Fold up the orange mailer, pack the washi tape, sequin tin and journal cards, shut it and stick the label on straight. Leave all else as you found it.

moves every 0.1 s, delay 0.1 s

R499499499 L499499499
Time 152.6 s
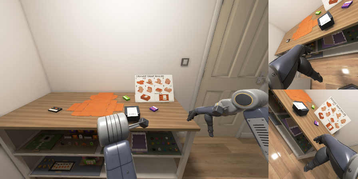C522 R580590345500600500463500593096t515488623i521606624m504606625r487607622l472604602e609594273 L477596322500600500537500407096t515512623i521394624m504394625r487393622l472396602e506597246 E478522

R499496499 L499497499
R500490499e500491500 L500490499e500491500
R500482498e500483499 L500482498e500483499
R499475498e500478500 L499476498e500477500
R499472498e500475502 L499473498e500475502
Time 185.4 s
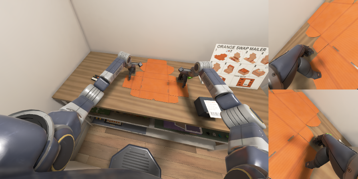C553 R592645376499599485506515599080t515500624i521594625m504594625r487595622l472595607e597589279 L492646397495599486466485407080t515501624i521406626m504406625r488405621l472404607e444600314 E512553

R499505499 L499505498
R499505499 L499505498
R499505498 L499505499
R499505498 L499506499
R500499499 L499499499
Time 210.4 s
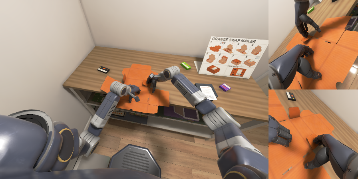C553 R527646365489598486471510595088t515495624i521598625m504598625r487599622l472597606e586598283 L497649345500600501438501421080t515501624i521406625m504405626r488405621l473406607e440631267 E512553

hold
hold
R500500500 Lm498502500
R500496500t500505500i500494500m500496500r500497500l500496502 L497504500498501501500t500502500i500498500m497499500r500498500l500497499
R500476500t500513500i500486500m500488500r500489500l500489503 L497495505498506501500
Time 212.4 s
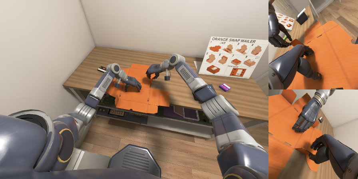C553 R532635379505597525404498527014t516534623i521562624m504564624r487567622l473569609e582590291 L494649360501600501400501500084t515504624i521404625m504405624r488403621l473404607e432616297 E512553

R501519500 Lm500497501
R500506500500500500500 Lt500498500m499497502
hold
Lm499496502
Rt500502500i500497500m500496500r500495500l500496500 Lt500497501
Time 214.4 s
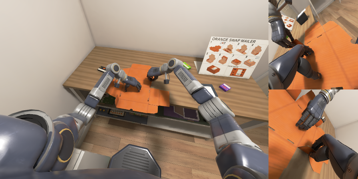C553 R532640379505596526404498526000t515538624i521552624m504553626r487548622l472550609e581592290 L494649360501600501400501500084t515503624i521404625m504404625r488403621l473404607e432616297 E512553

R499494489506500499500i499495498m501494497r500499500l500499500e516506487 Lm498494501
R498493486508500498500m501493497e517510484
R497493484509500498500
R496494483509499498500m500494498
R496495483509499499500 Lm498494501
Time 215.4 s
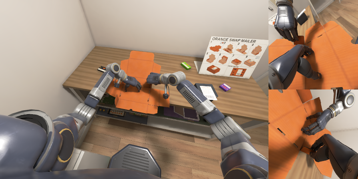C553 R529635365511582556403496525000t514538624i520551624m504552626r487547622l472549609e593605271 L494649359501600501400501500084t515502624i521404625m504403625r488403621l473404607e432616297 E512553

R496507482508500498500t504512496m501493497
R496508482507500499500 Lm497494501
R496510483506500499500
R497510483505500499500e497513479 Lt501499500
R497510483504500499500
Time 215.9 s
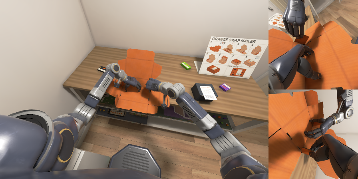C553 R528636358513571569403495524000t516537624i520551624m504552626r487547621l472549609e593614258 L494649360501600501400501500084t514502624i521404625m504403625r488403621l473404607e432616298 E512553

R498510484503500499500
R498508486502501499500
R500504498498501500500t500512496i500496499m500492496
R502499512493500501500
R505498519491500501500 Lt501499501
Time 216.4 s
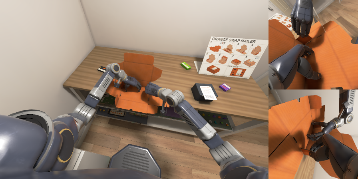C553 R527637355513570570403495524000t516538624i520551624m503552627r487547622l472549609e592616256 L494649360501600501400501500084t514502624i521404625m504403625r488403621l473404607e432616298 E512553

R506499522490500501500 Lm497495501
R507500523488501502500 Lt502499501
R506500523488501502500
R504502515492500501500 Lt503500500
hold
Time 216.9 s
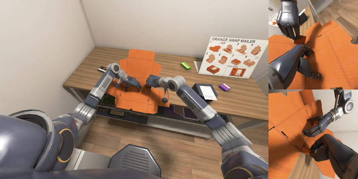C553 R529634364511581558403496525000t514538624i520551625m503552626r487547622l472549609e594606270 L494649360501600501400501500084t514502625i521404625m504404625r488403621l473404607e432616298 E512553

R502505502m502491495
R502505501499501500500 Lm498495501
hold
R501505501
Rt502508498i500497499m500493497
R501504501t501503499i500499500m500498499
R502500500499500500500t500499500i500501500m500501500r500501500l500501500
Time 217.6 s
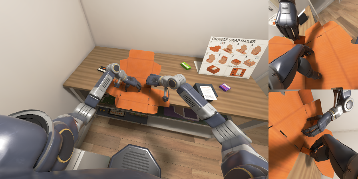C553 R529634364511581557403496525000t514538624i520551625m504552626r487547622l472549609e594605270 L494649360501600501400501500084t515503625i521404625m504403625r488403621l473404607e432616298 E512553

R504486495497502503500t500498500i500502500m500502500r500503500l500503500
R506472488494504507500t500497500i500503500m500503500r500504500l500504500 Lm498495501
R510475479490506512500t500496500i500505500m500504500r500505500l500505500
R514488472486507517500t501489500i500513500m500513499r500515500l500519500e510506479
R516495470483508520500t501481500i500520500m500522499r500526501l500525500
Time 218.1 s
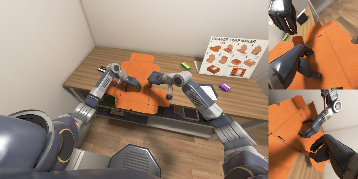C553 R532626357503588547406486532008t514533624i520556625m504557627r487552622l472555609e598606265 L494649360501600501400501500084t515503625i521404625m504403625r488403621l473404607e432616298 E512553

R516497470483508521500t501476500i500525501m500524499r500526500l501523501
R516498469483507521500t500484500i500519501l500516500 Lt502500499
R515501468484506520500m500509500r500511499l501508499
R509515464491503517500t500498500l500506499
R502530460500499513500e470534445
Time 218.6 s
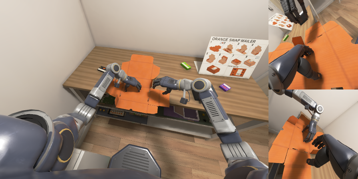C553 R539625338472594522421465551059t515510624i521584626m504584626r487583622l473584610e595617245 L494649360502600501400502500085t515503624i521404625m504403625r488403621l473404607e432616298 E512553

R497535460505497510500 Lt501499501
R496534463505497509500
R495539474504497507500
R494548489502498504500e462511484 L499511499
R488541500
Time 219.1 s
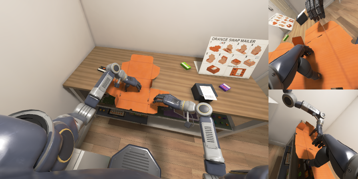C553 R537644321455585528427447544060t515509624i521584626m504585626r487585622l472587609e570630225 L494649360501600501400501500084t515503624i521404625m504403625r488403621l473404607e432616298 E512553

R480520506
R474505508 Lm498496502
R473500509500500499500
R482493507499500497500
R494482503497500495500 Lt502499501m498496501
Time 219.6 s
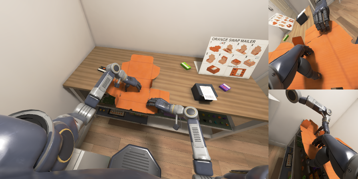C553 R526652324456586527427448544063t514506624i521584626m504585626r487585622l472587609e568631227 L494649360502600501400502500084t515503624i521404625m504403626r488403621l473404607e432616298 E512553

R498475501496500494500t501504500
R495473502496500493500
R489474504496501492500
R482478505496502493500t501502500 Lt501497500i500502500m499499500
R477484506496503493500 Lt500492501i500505501m500502500
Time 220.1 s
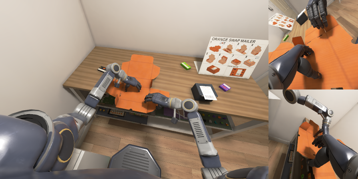C553 R522640326467592520421462548060t515509624i521584626m504585626r487585622l472587609e581626237 L494649360501600501400501500084t515503625i521404625m504404625r488403621l473404607e432616298 E512553

R475490507496504493500 Lt500487501i500507501m500504500
R474496508496504494500e507491530 Lt500488501i500504501
R475503507496504495500t501502501e502492528 Lt500491501i500503500m500503501
R476508506496505495500 Lt500494501i500502500m500502501
R478512506497505495500 Lt500496501i500501500
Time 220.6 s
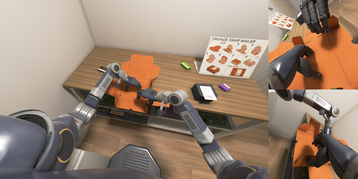C553 R509637329480597514421475556061t515509625i521584626m504585626r487585622l472587609e583622253 L494649360501600501400501500082t515502625i521406626m505404625r488403621l473404607e432616298 E512553

R481517506497504495500 Lt500497500i499500500m499501501
R485521505496504494500t500502500 Li500499500
R490517503497503496500 Lt500498500
Rt500502499
Li500499500
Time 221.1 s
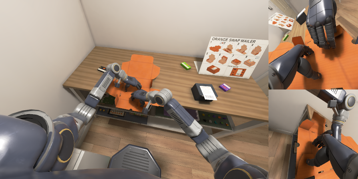C553 R502646331489599509423486562060t515510625i521584626m504585626r487585622l472587609e580621259 L494649360501600501400501500082t515502624i521406626m504404625r488403621l473404607e432616298 E512553

R501500500500500500500 Lt500499500
Lm500500501
Rt500499500
hold
R500501500
R500502501t500499500
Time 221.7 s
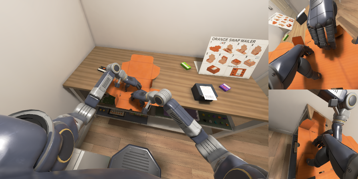C553 R502646331489599509423486562059t515511624i521584626m504585626r487585622l472587609e580621259 L494649360501600501400501500083t515502624i521406626m505403625r488403621l473404607e432616298 E512553

hold
Rt500498500
hold
Rt499498501
R500494500t499505501i500496500m500495500r500495500l500496500
R500472500t500512500i500489499m500488499r500488500l500489500
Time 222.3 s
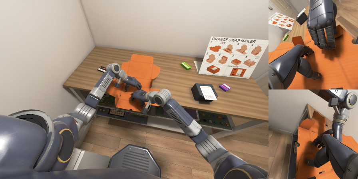C553 R502646331489599509423486562061t515509625i521584626m504584626r487585622l472587609e580621259 L494649360501600501400501500083t515502624i521406626m505403625r488403621l473404607e432616298 E512553

R502454499501499499500t500510500m500488500r500488500l500489500
R510461493505494495500t500510500i501488500m500488500r500488500l500490499e514484516
R519478487509488491500t500509500i501496500m500495500r500495500l500495500
R527492482512484488500t500504499i500496500m500495499r500495500l500495500
R530501479514482487500t500505500i500496500m500497500l500496500
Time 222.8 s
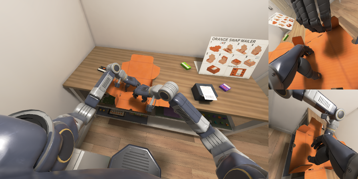C553 R508629328497598518415488551031t515524625i521570625m504569625r487569622l472572609e588615262 L494649360501600501400501500083t515502624i521406626m505403625r488403621l473404607e432616298 E512553

R529507479513482487500t501508498i500494499m500497499
R525512483511485488500t500502500i500497500m500499500
R514522491506491493500t501509498i500495499m500497499e508503474
R504527497t499497501i500501501m500500501e500505481
R500518500
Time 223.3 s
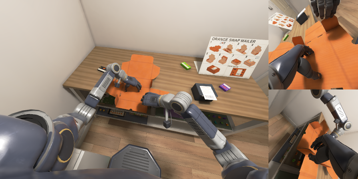C553 R520636321508593537404497527017t516532623i521564625m504565625r487567622l472569609e593618247 L494649360501600501400501500083t515502624i521406626m505403625r488403621l473404607e432616298 E512553

hold
R500501500500500500500t500498500i500501500
hold
hold
Rt500505500i500494500m500494500r500495500l500495500
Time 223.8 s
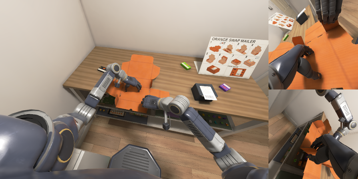C553 R520640320508593537404497527024t515527624i521566626m504566626r487567622l472569609e593618246 L494649360501600501400501500083t515502624i521406626m505403625r488403621l473404607e432616298 E512553

hold
Rt500505500i500494500m500494500r500494500l500495500
Rt500504500i500494500m500494500r500494500l501495500
Rt500504500i500494500m500494500r500494500l501495500
Rt500504500i500494499m500494499r500494500l500495500
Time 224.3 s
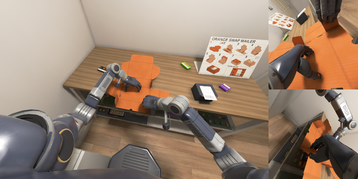C553 R520640320508593537404497527008t515534624i521557626m504556626r487558622l473561609e593618246 L494649360501600501400501500083t515502624i521406626m505403625r488403621l473404607e432616298 E512553

Rt500504500i500493499m500494499r500494500l500495500
Rt500504500i500495500r500495500l500495500
R500499502497500500500t500501500i500499500m499500500r500495500l500494500
R501496508487500502500t500506498i499499499m500500499r500496500l500494500
R503494514478501505500t501511496i499497498m500499499r501498499
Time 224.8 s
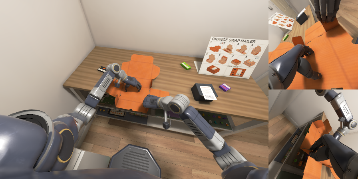C553 R520639322507596529404499527001t515536625i521552625m504552625r487551622l472552609e593616252 L494649360501600501400501499083t515502624i521406626m505403625r488403621l473404607e432616298 E512553

R503493518474501506500t501514495i499496498m500497499r501497499
R503493520473500506500
R504495521474500506500t500513495i500495498m500497499r500497499l500499500
R504497521478501505500
R504499519487501503500
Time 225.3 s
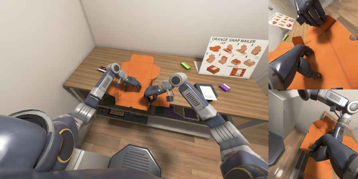C553 R522636329496598482404501527000t516537624i521551625m504552625r487551622l472550609e591605273 L494649360501600501400501500083t515502624i521406626m505403625r488403621l473404607e432616298 E512553

R504501518
R505503517501501500500i500496499r501496498
R504505517503501499500t499513496r501495498
R504507517504501499500e500495506
R504509516504501499500
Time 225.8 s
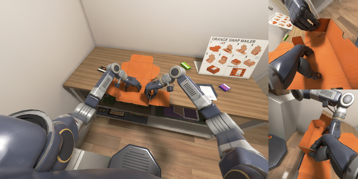C553 R523637337495598481404501527000t517538624i522551625m504552625r487551623l472549609e589602278 L494649360501600501400501499083t515502624i521406626m504403625r488403621l473404607e432616298 E512553

R504511514503501499500t497512496i499496498m501496498
R504512513503500498500
R504514512503500498500
R503514510503501499500
R502510506
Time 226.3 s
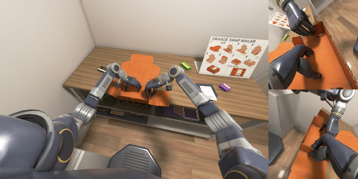C553 R525641344497599485404501528000t516539624i521552625m505553626r488547621l472549609e588601280 L494649360501600501400501499083t515502624i521406626m504403625r488403621l473404607e432616298 E512553

hold
hold
L499506497i500499500
L499482496t500500501i500498500
L500458494t500501500i500498500m500500501r500499500l499498499
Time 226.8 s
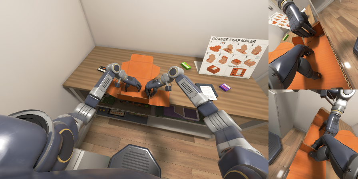C553 R525642344497599486404501528000t515539624i521552625m505553626r488547621l472549609e587601279 L494646359500600500400500499083t515502625i521404626m504403625r488403621l473404607e432615298 E512553

Rm500494497 L500462496t500503500i500498500m500499500r500498500l499497499
L500486496i500498500m500498500
hold
hold
hold
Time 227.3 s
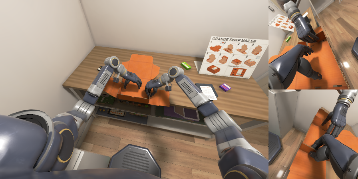C553 R525642344497599486404501528000t515539624i521552625m504553626r488547621l472549609e588601279 L494637357499600500400499499088t515505624i521402626m504402625r488401621l472401605e432613300 E512553

hold
Rt500513495i499493497m500493496 L501491492500489500500t500492500i500508500m500508500r500509500l501506502
Rt500514495 L501483485500477500500t500488500i500511500m500512500r500513500l501509504
Rm500492496 L500481482501473499500t500489500i500510500m500512500r500513500
Ri500493497 L500482482501473499500t500490500i500510500m500512500r500512500l500511502e499512481
L501484482500472500500t500490500i500511500m500512500r500512500l500513501
